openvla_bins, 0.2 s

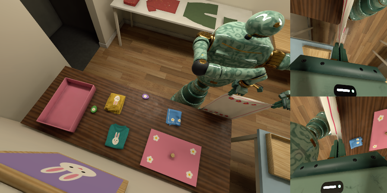R 587 -23 851, -5 44 90, -32 84 -43, 2. L 858 65 826, -5 43 90, 32 -85 42, 2. Base. Camera 1124, 5 -42 -90

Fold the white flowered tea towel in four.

121 150 128 126 126 129 6 121 150 127 126 127 128 1 128 128 128
